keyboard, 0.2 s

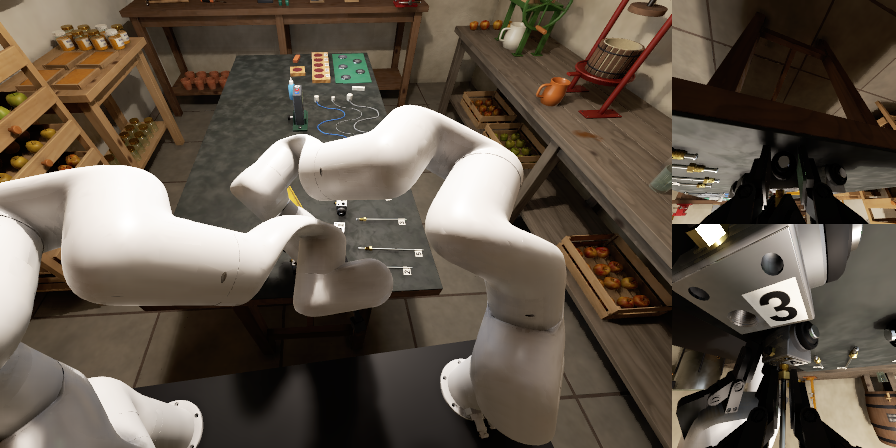R -17 594 372, 63 73 -26, 39 -1 92, 10. L 0 631 335, -20 86 46, -92 0 -39, 26. Camera 661, 0 77 63, 100 0 0

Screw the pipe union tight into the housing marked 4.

R> d1 f1 w1 e20 j1 x10 L> x26
